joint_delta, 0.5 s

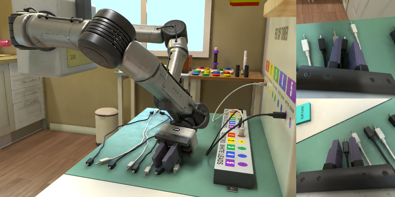R joints 90 30 -131 85 78 -111 -13, 495 -368 25, -30 -84 -45, -94 34 0, 18. L joints 92 0 -132 93 72 -109 -14, 489 114 27, 32 83 -45, 93 -36 0, 19. Torso joints 377. Base. Camera 628 -980 323, -26 94 -22, 96 27 1

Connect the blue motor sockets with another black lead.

R497498499495500503495501 L499511493502490508497503 T499 B500500500
